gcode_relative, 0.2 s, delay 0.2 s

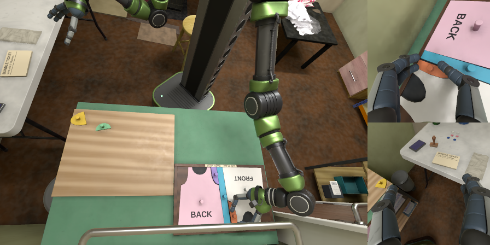R 569 -308 212, 78 -14 -62, -18 -98 0, 126, tips 0 -75 146, 12 74 147, -12 74 147. L 526 706 55, 74 2 -67, -31 -87 -37, 36, tips 0 27 145, 12 -26 146, -12 -27 146. Base. Camera 695 418 766, -37 -17 -91, -71 69 15

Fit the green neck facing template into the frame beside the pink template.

T2 G91 G1 X21.5 Y-28.4 Z10.3 A5.9 B-4.6 C-1.0 S37.3
